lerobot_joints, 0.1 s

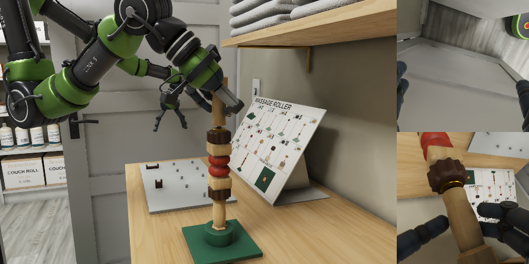R joints 55 4 121 18 -84 -132, 445 -514 295, 62 33 -71, -21 94 26, 28, tips 0 -23 129, 12 23 131, -12 21 130. L joints 2 48 27 -1 -115 -2, 636 241 108, 0 0 -100, -100 0 0, 126, tips 0 75 145, 12 -74 147, -12 -74 147. Torso joints 816. Base. Camera 141 -995 378, 45 87 -22, 89 -46 -1
{"right_j1.pos": 55.2, "right_j2.pos": 4.2, "right_j3.pos": 120.9, "right_j4.pos": 17.7, "right_j5.pos": -83.6, "right_j6.pos": -132.3, "right_grip.pos": 22, "right_thumb_x.pos": 0.0, "right_thumb_y.pos": -23.0, "right_thumb_z.pos": 129.1, "right_index_x.pos": 11.5, "right_index_y.pos": 23.3, "right_index_z.pos": 131.0, "right_middle_x.pos": -11.5, "right_middle_y.pos": 20.9, "right_middle_z.pos": 130.1, "left_j1.pos": 1.9, "left_j2.pos": 47.9, "left_j3.pos": 27.5, "left_j4.pos": -1.4, "left_j5.pos": -115.4, "left_j6.pos": -2.2, "left_grip.pos": 100, "left_thumb_x.pos": 0.0, "left_thumb_y.pos": 75.2, "left_thumb_z.pos": 145.4, "left_index_x.pos": 11.5, "left_index_y.pos": -74.1, "left_index_z.pos": 146.5, "left_middle_x.pos": -11.5, "left_middle_y.pos": -74.1, "left_middle_z.pos": 146.5, "t1.pos": 816.0, "forward.pos": 0.0, "left.pos": 0.0, "turn_left.pos": 0.0}

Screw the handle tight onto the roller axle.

{"right_j1.pos": 58.9, "right_j2.pos": 15.4, "right_j3.pos": 106.1, "right_j4.pos": 39.6, "right_j5.pos": -94.7, "right_j6.pos": -161.1, "right_grip.pos": 22, "right_thumb_x.pos": 0.0, "right_thumb_y.pos": -22.9, "right_thumb_z.pos": 129.0, "right_index_x.pos": 11.5, "right_index_y.pos": 23.4, "right_index_z.pos": 130.9, "right_middle_x.pos": -11.5, "right_middle_y.pos": 20.2, "right_middle_z.pos": 129.8, "left_j1.pos": 1.9, "left_j2.pos": 47.7, "left_j3.pos": 27.9, "left_j4.pos": -1.4, "left_j5.pos": -115.6, "left_j6.pos": -2.2, "left_grip.pos": 100, "left_thumb_x.pos": 0.0, "left_thumb_y.pos": 75.2, "left_thumb_z.pos": 145.4, "left_index_x.pos": 11.5, "left_index_y.pos": -74.1, "left_index_z.pos": 146.5, "left_middle_x.pos": -11.5, "left_middle_y.pos": -74.1, "left_middle_z.pos": 146.5, "t1.pos": 816.0, "forward.pos": 0.0, "left.pos": 0.1, "turn_left.pos": 0.0}
